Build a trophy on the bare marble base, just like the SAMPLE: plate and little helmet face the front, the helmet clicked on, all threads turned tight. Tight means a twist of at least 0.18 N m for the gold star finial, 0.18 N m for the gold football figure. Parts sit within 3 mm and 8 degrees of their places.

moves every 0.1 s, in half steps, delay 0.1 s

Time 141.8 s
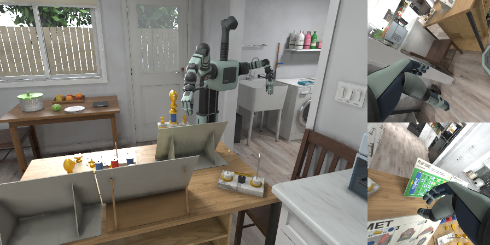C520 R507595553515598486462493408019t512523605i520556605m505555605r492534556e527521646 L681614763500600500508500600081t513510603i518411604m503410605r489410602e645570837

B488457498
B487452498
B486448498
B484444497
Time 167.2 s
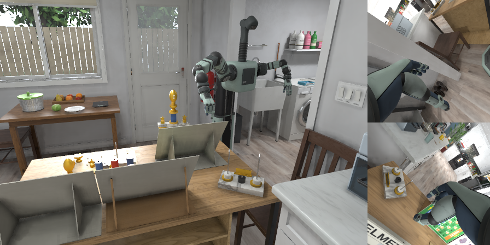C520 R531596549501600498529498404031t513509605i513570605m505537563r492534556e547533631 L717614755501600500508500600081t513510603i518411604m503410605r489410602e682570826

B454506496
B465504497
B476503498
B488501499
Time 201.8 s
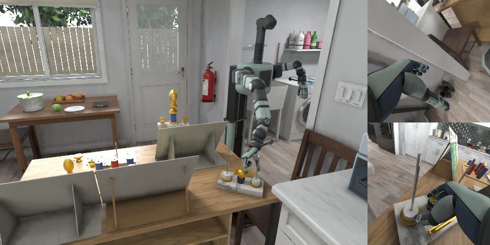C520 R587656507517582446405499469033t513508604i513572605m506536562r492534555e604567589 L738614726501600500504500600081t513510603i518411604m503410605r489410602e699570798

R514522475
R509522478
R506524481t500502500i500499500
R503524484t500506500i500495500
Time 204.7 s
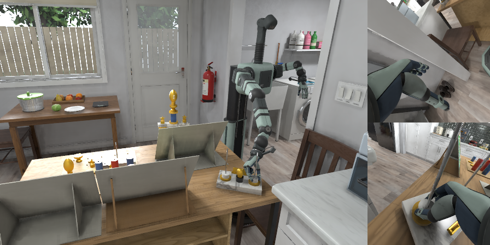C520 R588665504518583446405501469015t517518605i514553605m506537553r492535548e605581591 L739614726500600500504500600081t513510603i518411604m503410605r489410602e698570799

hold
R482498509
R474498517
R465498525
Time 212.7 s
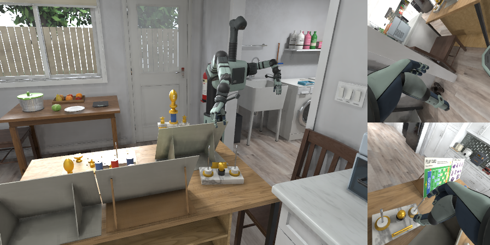C520 R546605540525593472425500434033t512508605i512571605m505536563r492534555e556532633 L697614762501600500507500600081t513510603i518411604m503410605r489410602e662570833

B473495498
B486497499
B495497499
B498491499
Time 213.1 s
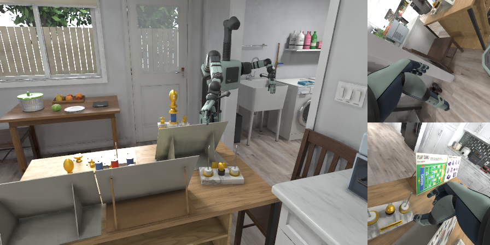C520 R537605548525593472424500434033t512508605i512571605m505536563r492534555e547532642 L690614768501600500507500600081t513510603i518411604m503410605r489410602e653570841

B496482499
B493472499
B490463498
B487454497
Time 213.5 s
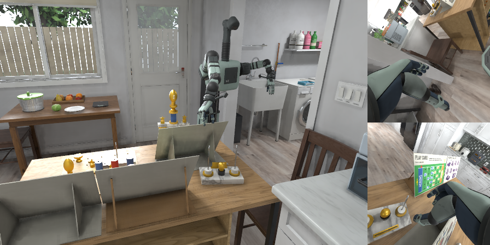C520 R530605544524593472424500435033t512508605i512571605m505536563r492534555e540532639 L683615764500600500508500600081t513510603i518411604m503410605r489410602e647570838

B485448497
B484442497
B484438497
B483434496
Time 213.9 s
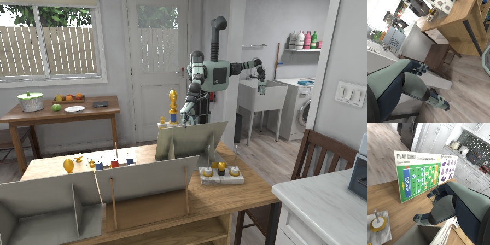C520 R505605536524593472424500435033t512508605i512571605m505536563r492534555e518532632 L661614755500600500508500600081t513510603i518411604m503410605r489410602e627570830

B482433496
B482433496
B482434496
B482435496
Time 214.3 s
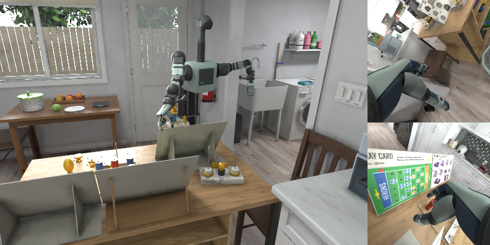C520 R475606526524593472423500436033t512508605i512571605m505536563r492534555e490532623 L633614744501600500510500600081t513510603i518411604m503410605r489410602e601570819

B483439497
B485444497
B487450497
B489458497
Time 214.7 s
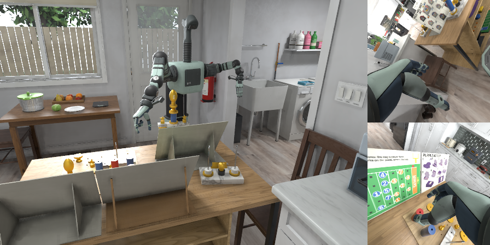C520 R449606518524593471422500437033t512508605i512571605m505536563r492534555e464532614 L608614734501600500511499599081t513510603i518411604m503410605r489410602e577570810

B491466498
B493475499
B495484499
hold
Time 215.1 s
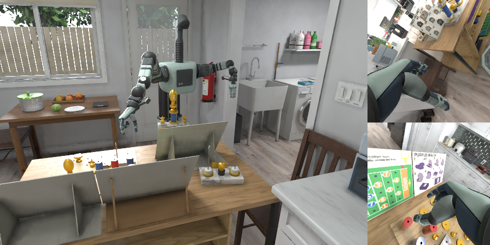C520 R435606514524593471422500437033t512508605i512571605m505536563r492534555e448532609 L596614729501600501511499599081t513510603i518411604m503410605r489410602e563570804

hold
hold
hold
hold
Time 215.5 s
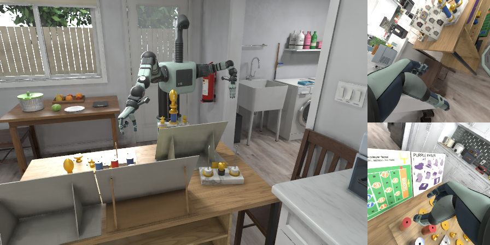C520 R435605514523593471422500438033t512508605i512571605m505536563r492534555e447532609 L596614729500600500511500599081t513510603i518411604m503410605r489410602e561570803

hold
hold
hold
hold
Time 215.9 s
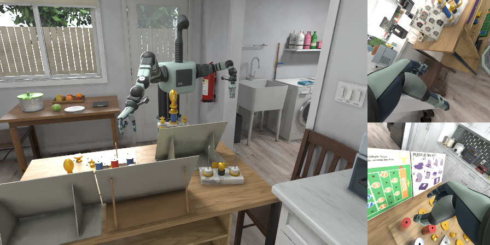C520 R434606514523593471422500438033t512508605i512571605m505536563r492534555e446532609 L595614729501600500511500599081t513510603i518411604m503410605r489410602e561570804

R492518533
R482540564
R478558575
R481568567
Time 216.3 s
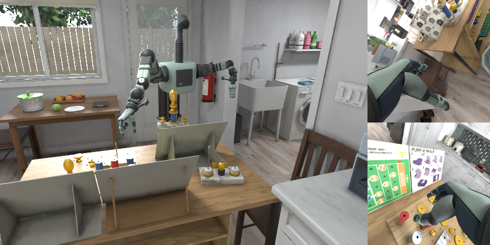C520 R432611522523593471422500438033t512508605i512571605m505536563r492534555e445529611 L595614729501600500511500599081t513510603i518411604m503410605r489410602e561570804

R484578558
R486584552500502500500
R487586548
R487586546
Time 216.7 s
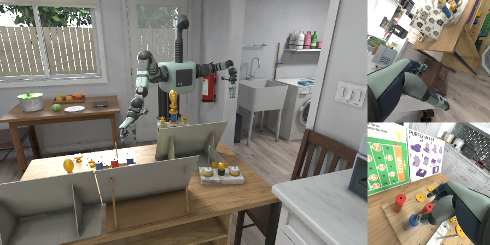C520 R429628534523593471421500438033t512508605i512571605m505536563r492534555e442530610 L595614729501600500511500599081t513510603i518411604m503410605r489410602e561570803

R488586544
R487580540
R492552527
hold
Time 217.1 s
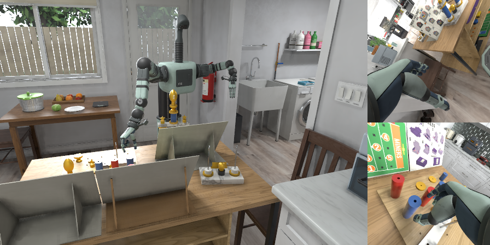C520 R427645542523593471421500438033t512508605i512571605m505536563r492534555e441540606 L595614729501600500511500599081t513510603i518411604m503410605r489410602e561570804

R499500502
hold
R499500497
R501504484
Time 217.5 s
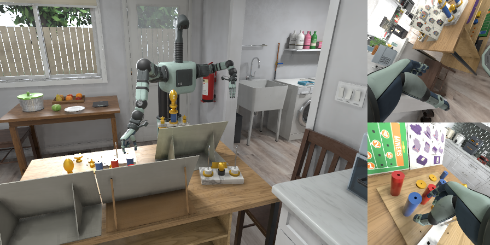C520 R427646542523593471421500438033t512508605i512571605m505536563r492534555e440542605 L595614729501600500511500599081t513510603i518411604m503410605r489410602e561570803

R502512467
R503518465
R501524471i500499500
R501526484t500503500i500496500
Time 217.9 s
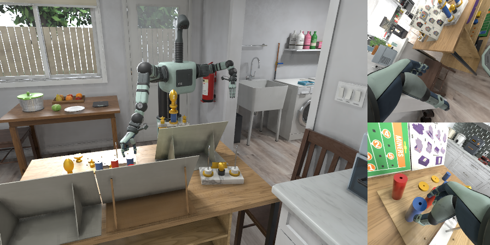C520 R427649536523593471421500438033t512508605i512571605m505536563r492534555e441546604 L595614729501600500511500599081t513510603i518411604m503410605r489410602e561570803

R497524495
R497514501t500503500i500495500
R499506502t500504500i500495500
Ri500495500
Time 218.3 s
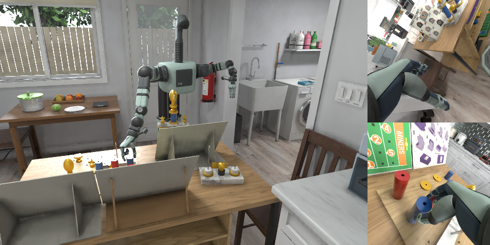C520 R427654535523593471421500438028t512510605i512567605m505536563r492534555e442552602 L595614729501600500511500599081t513510603i518411604m503410605r489410602e561570804

R499500502t500504500i500495500
R499500502t500504500i500494500
Rt500504500i500494500
Rt500505500i500494500
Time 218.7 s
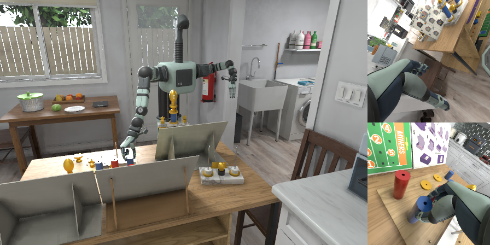C520 R427654535523593471421500438021t513515605i512561606m505536562r492534555e442552602 L595614729501600500511500599081t513510603i518411604m503410605r489410602e561570804

Rt500501500i500498500
Rt500507498i501492498m500501499
Rt501513497i502487496m501500497r500500497
Rt501517496i502483495
Ri502485496m500500497
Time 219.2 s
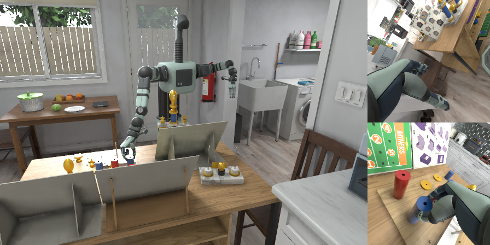C520 R427654535523593471421500438019t513516604i513559605m505536561r492534554e442552602 L595614729501600500511500599081t513510603i518411604m503410605r489410602e561570804

Ri502485496m500500497r500500498
Rr500500498
Rm500500497r500500498
R499494502
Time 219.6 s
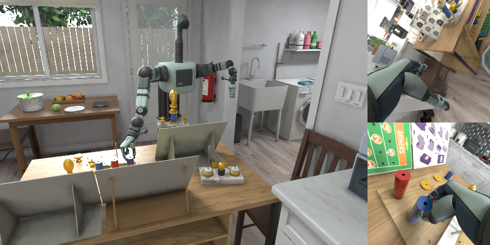C520 R427654535523593471421500438018t512516604i513559605m505536557r492534551e442552602 L595614729501600500511500599081t513510603i518411604m503410605r489410602e561570804

R500470500m500500497r500500498
R503442497500496500500
R518420489500488500500
R532408479500480500500m500501498r500501498
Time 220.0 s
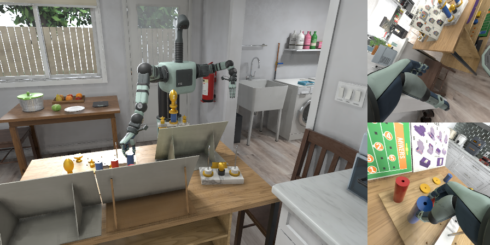C520 R428646534523593471423500437018t512516604i513559605m505536554r492534549e442547603 L595614729501600500511499599081t513510603i518411604m503410605r489410602e561570804

R541402471500474500500
R544402468502472501500
R547406465502472501500
R550408461500472500500t502516496r500501499
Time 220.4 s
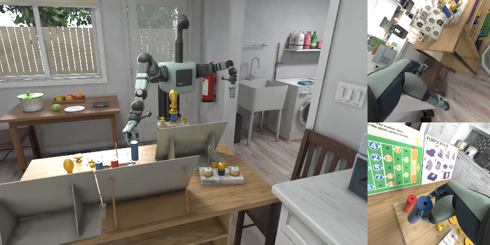C520 R437626528528593476436500424019t512516604i513559605m505537553r492535547e442534608 L595614729501600500511500599081t513510603i518411604m503410605r489410602e561570804

R553412460500472500500
R558412457500472500500
R560416456500472500500
R563422455500472500500
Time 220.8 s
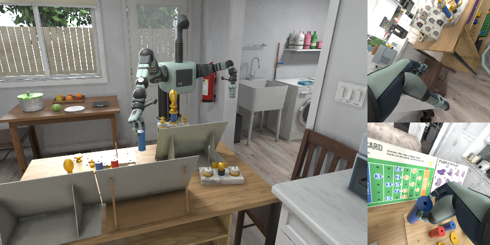C520 R449608519532593483452500412019t513517604i513559605m505537553r492536547e444528611 L595614729501600500511500599081t513510603i518411604m503410605r489410602e561570803

R571436449500472500500
R571454447500474500500
R547476465501482498500
R516492488
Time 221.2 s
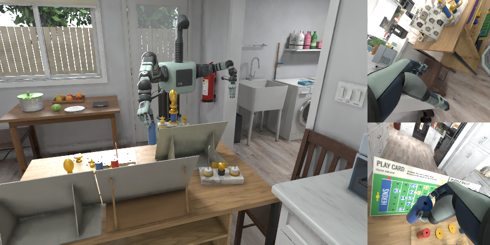C520 R463596509534593489470500405019t513517604i513559605m505537553r492536546e448532609 L595614729501600500511500599081t513510603i518411604m503410605r489410602e561570804

hold
hold
hold
hold
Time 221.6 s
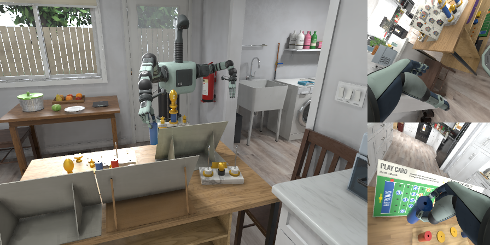C520 R464595509535593490472500404019t513517604i513559605m505537553r492536546e448534608 L595614729501600500511500599081t513510603i518411604m503410605r489410602e561570804

B501503502
B505512509
B510525520
R509494505499500502500 B515539530
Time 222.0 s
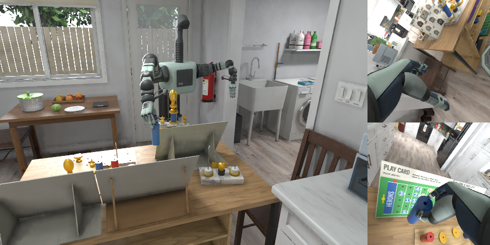C520 R469596508536593491473501404019t513517604i513559605m505537553r492536546e451534608 L597613731501600501510499600081t513510603i518411604m503410605r489410602e562570805

B519549537
B521555542
B522559545
B521558544
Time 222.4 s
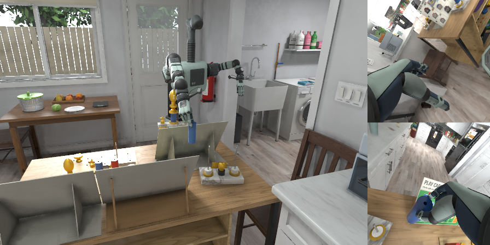C520 R517595514535593494484500401019t513517604i513559605m505537553r492536546e483534610 L619615749500600501498499600081t513510603i518411604m503410605r489410602e573570817

B520553540
R491498501 B517544534
B513534526
B508521516
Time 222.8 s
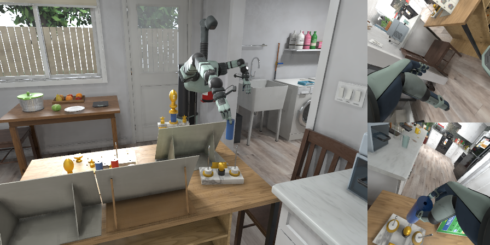C520 R561595525536593498495500400019t513517604i513559605m505537553r492536546e518534617 L636615770500600500487500599081t513510603i518411604m503410605r489410602e583570833

hold
hold
hold
hold
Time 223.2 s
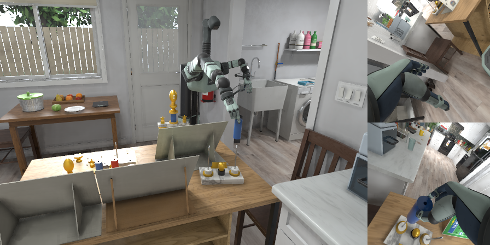C520 R566596527536593499497500400019t513517604i513559605m505537553r492536546e526534619 L638614773501600501486500599081t513510603i518411604m503410605r489410602e585570837

hold
hold
hold
hold
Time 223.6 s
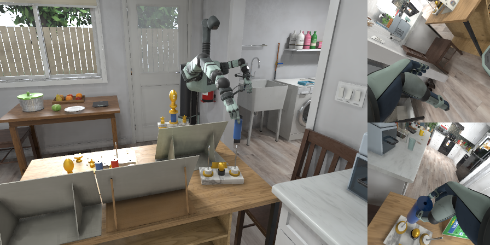C520 R567596527536593499497500400019t513517604i513559605m505537553r492536546e526534619 L638614773500600500486500599081t513510603i518411604m503410605r489410602e586570837

hold
hold
R506526500
R516550501
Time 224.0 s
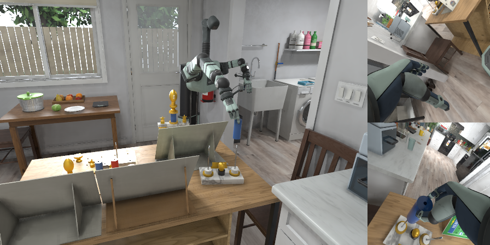C520 R567596527536593499497500400019t513517604i513559605m505537553r492536546e526534619 L638614773501600501486500599081t513510603i518411604m503410605r489410602e586570837

R512542502
R504514501
hold
hold
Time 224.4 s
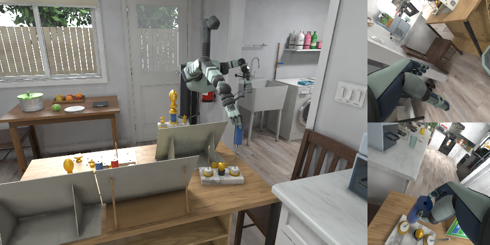C520 R569603526536593499497500400019t513517604i513559605m505537553r492536546e528539618 L638614773500600501486499599081t513510603i518411604m503410605r489410602e586570837

hold
hold
hold
R500498500
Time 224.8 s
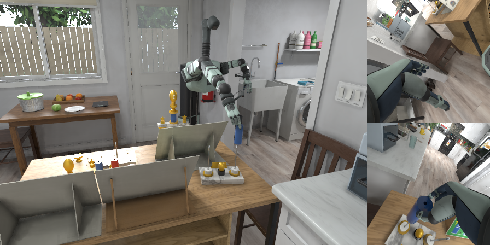C520 R569603527536593499497500400019t513517604i513559605m505537553r492536546e528539618 L638614773500600501486500599081t513510603i518411604m503410605r489410602e586570837

hold
hold
hold
R492502504
R490506505498500499500
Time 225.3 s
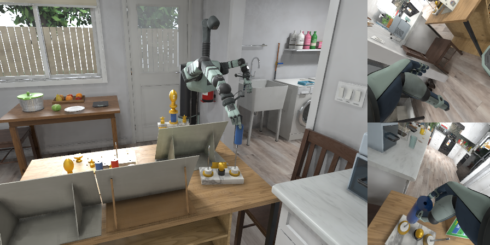C520 R569603527536593499497500400019t513517604i513559605m505537553r492536546e528539618 L638614773500600501486500599081t513510603i518411604m503410605r489410602e586570837

R491508503
R495510503
R497516501
R497516501
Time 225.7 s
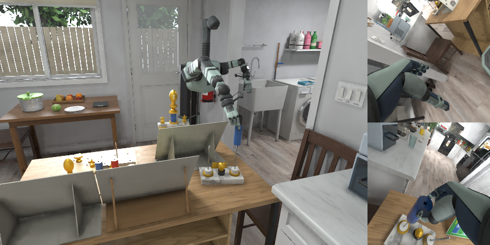C520 R568605527536593498497499400019t513517604i513559605m505537553r492536546e528538617 L638614773500600501486500599081t513510603i518411604m503410605r489410602e586570837

R497510501
hold
hold
hold
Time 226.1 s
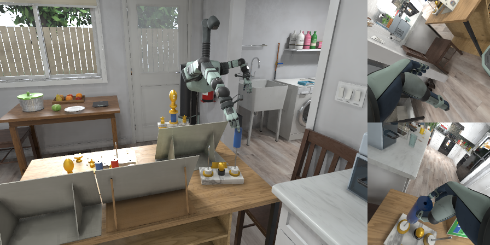C520 R568607527536593498497499400019t513517604i513559605m505537553r492536546e528540617 L638614773500600501486500599081t513510603i518411604m503410605r489410602e586570837

R499536502
R499574502
R499594502
R500592500
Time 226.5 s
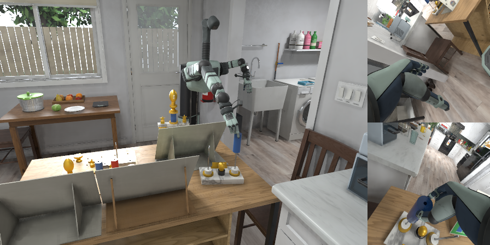C520 R568617527536593498497499400019t513517604i513559605m505537553r492536546e529544616 L638614774500600500486500599081t513510603i518411604m503410605r489410602e586570837

R499592502
R499586504
R499564504
R499542502t500512498i501488497
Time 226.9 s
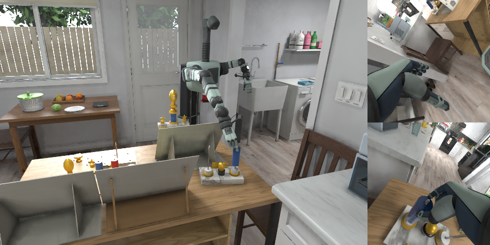C520 R568636527536593498497500400018t513517604i513559605m505537553r492536546e530559613 L638614773500600501486500599081t513510603i518411604m503410605r489410602e586570837

R499520502t500504499i500496499
Rt500499500i500501500
hold
Rt500499500
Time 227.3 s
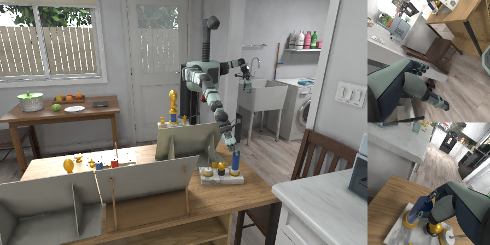C520 R569640527536593498496499400021t513515604i512561605m505537553r492536546e530564613 L638614773500600501486500599081t513510603i518411604m503410605r489410602e586570837

Ri501500500
Rt500497500i500503500
Rt500494500i500508500m500499503r500499503
Rt500492500i500510500m500499506r500499504
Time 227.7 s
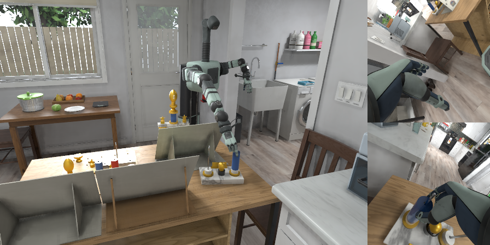C520 R569640527536593498496499400023t513514604i513562605m505537553r492536547e530564613 L638614773500600501486500599081t513510603i518411604m503410605r489410602e586570837

Rt500495500m500499507r500499504
Rr500499505
Ri500501500m500500504r500499505
R495488503
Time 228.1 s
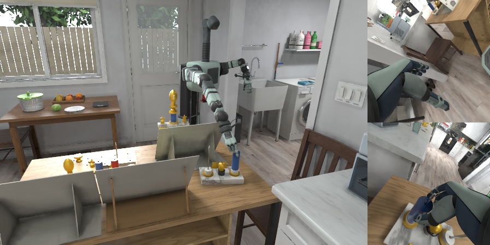C520 R569640527536593498497499400033t512508604i513571605m505536560r492534552e530564613 L638614773500600501486500599081t513510603i518411604m503410605r489410602e586570837

R485464501
R468444500r500500501
R448438500500504500500m500500501
R429444499501512503500
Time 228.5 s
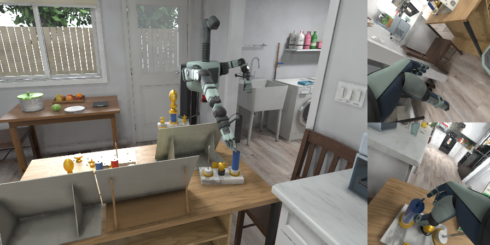C520 R565632527536593498496499400033t512508604i513571605m505536562r492534555e528557613 L638614773500600501486500599081t513510603i518411604m503410605r489410602e586570837

R416450492503522505500
R407458487504530508500
R404468486503532509500
R403476488503532509500
